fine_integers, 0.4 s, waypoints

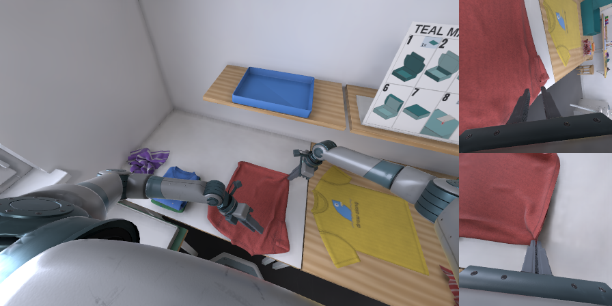R 640 -145 822, 0 24 -97, 100 -1 0, 3. L 326 -28 863, -7 -69 -72, -12 -71 69, 30. Base. Head 18 52. Camera 127 23 1594, 58 19 -79, 31 -95 0
64047,-14470,82229,-21034,-20822,-2582,263,32572,-2801,86268,23700,-1745,-274,2967,0,0,0,3151,9093

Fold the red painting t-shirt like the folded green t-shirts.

64085,-14474,82208,-21038,-20829,-2594,0,30368,-6096,84501,22873,354,303,2967,0,-1,1,3152,9091
